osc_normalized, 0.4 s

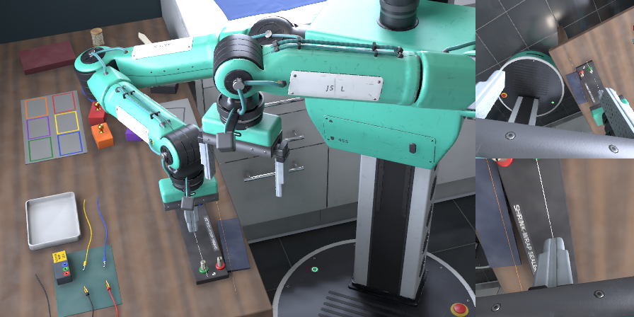R 391 -318 50, 0 -1 -100, 61 -79 0, 0. L 568 -109 382, 0 0 -100, 0 -100 0, 110. Camera 1420 292 1194, -70 -34 -63, -40 92 -5

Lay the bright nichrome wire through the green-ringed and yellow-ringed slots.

[0.000, -0.001, -0.040, 0.000, 0.000, 0.000, 1.00, 0.000, 0.000, 0.000, 0.000, 0.000, 0.000, -1.00]
